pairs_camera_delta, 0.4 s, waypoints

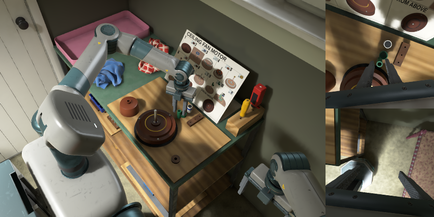R 297 304 829, 0 64 77, 62 60 -51, 128. L 82 11 1315, 0 64 77, 91 32 -27, 36. Base. Camera 1075, 0 -64 -76

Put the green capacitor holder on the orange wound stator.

R: position x=+0 y=+0 z=+0 | L: position x=-1 y=+8 z=+9 rotation rx=-0.3 ry=+0.1 rz=+0.0 | base forward=+0 left=+0 turn_left=+0.0
